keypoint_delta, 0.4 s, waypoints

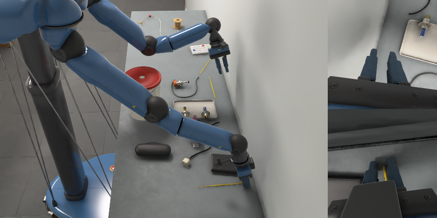R 323 1078 796, 28 96 0, 10 -3 -99, 23. L 290 910 1330, 27 88 -40, -96 24 -12, 23. Base. Camera 1096, 0 66 75, 100 0 0

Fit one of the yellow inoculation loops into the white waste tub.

R499503500500499500500499500 L499500500496500500505498501 B500500500
